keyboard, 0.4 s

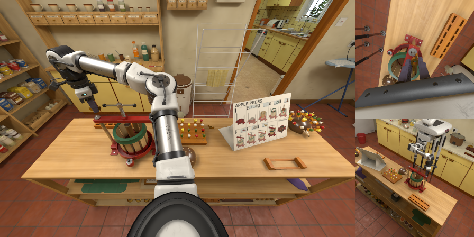R -389 355 435, 0 100 0, -56 0 83, 19. Base. Head 0 44. Camera 667, 0 69 72, 100 0 0

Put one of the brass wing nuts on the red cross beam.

> a1 f4 s2 x19
